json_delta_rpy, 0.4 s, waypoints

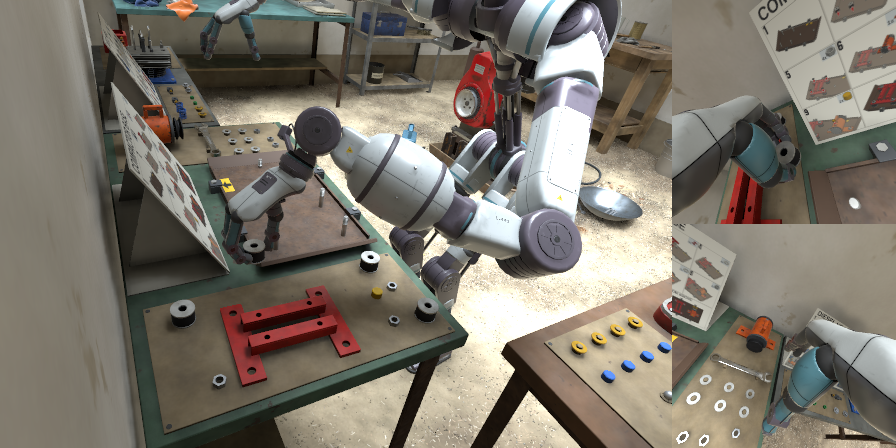R 626 -466 258, 0 0 -100, 99 -15 0, 119, tips 21 -14 152, 30 130 154, 6 130 155. L 780 240 90, 0 1 -100, -97 -24 0, 33, tips 21 -27 153, 34 -82 154, 9 -79 154. Base. Camera 979 856 608, -42 -70 -57, -89 44 12

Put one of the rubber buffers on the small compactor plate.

{"right": {"position": {"x": 0.0, "y": 0.1, "z": 0.0}, "rotation": {"roll": -0.1, "pitch": 0.0, "yaw": 0.0}, "thumb": {"thumb_x": -0.1, "thumb_y": 0.1, "thumb_z": 0.0}, "index": {"index_x": 0.0, "index_y": -0.1, "index_z": 0.0}, "middle": {"middle_x": -0.1, "middle_y": 0.0, "middle_z": 0.0}}, "left": {"position": {"x": -74.3, "y": -60.5, "z": 7.1}, "rotation": {"roll": -0.5, "pitch": 0.6, "yaw": -16.2}, "grip": 0.15, "thumb": {"thumb_x": 0.5, "thumb_y": -13.8, "thumb_z": -2.3}, "index": {"index_x": -0.6, "index_y": 5.4, "index_z": -1.4}, "middle": {"middle_x": -0.4, "middle_y": 6.6, "middle_z": -2.4}}}
